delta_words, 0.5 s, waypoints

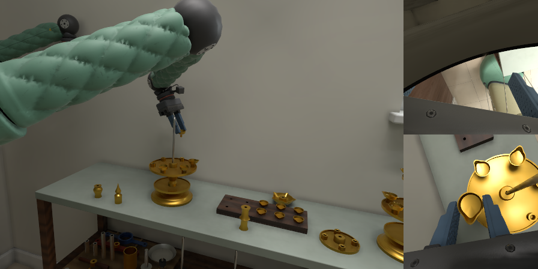R -70 247 1052, 45 87 -22, -45 1 -89, 33. L -598 69 1303, 0 100 0, 66 0 -75, 110. Base. Camera 500, 1 24 97, 100 -6 0

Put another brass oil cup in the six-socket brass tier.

R left 66 down 70 near 8 cw 14 close 33 L right 0 tipaway 0
